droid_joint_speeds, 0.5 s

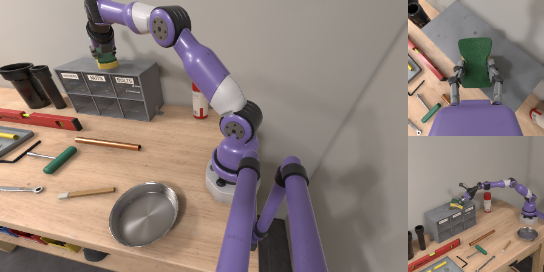R joints 19 39 52 25 39 1, 496 -264 255, 55 -53 -65, -69 -72 0, 43. Camera 17 316 418, 15 -76 -63, -98 -20 0

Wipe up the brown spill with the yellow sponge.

[0.04, 0.24, -0.10, -0.08, -0.14, 0.06, 0.50]
